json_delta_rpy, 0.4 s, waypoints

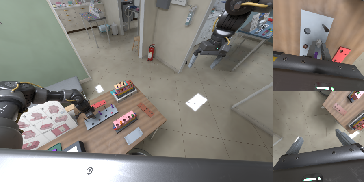R 561 -337 1315, 0 0 -100, 0 100 0, 110. L 432 397 856, 0 0 -100, 80 61 0, 21. Base. Camera 126 3 1620, 62 3 -78, 4 -100 0

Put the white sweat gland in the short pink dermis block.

{"right": {"position": {"x": -0.1, "y": -0.1, "z": 0.0}}, "left": {"position": {"x": 0.4, "y": -0.2, "z": -0.5}, "rotation": {"roll": 0.0, "pitch": -0.6, "yaw": 0.0}, "grip": 0.00}}
